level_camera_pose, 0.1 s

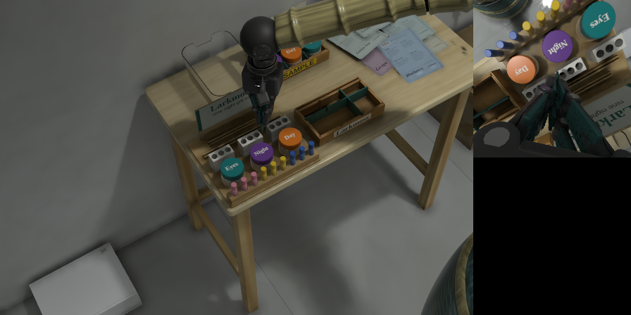R -13 1209 987, 0 100 -3, -95 1 30, 2. Camera 1324, -5 81 58, 100 6 0
R497802497500600497405501530002

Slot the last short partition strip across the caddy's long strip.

R505802499500600496401501515000
